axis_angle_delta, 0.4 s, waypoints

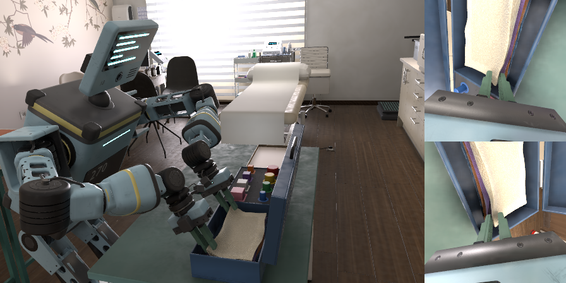R 556 -226 75, 50 0 -87, 87 -1 50, 14. L 560 -10 75, 50 0 -87, -87 1 -50, 16. Base. Camera 850 -1016 654, -30 90 -32, 95 30 -7

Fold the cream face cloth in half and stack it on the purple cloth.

right position: -0.3 0.0 1.3; rotation: -0.21 0.98 0.00 1.3
left position: -0.4 0.0 1.2; rotation: 0.16 0.99 -0.01 1.3; gripper: 1.6
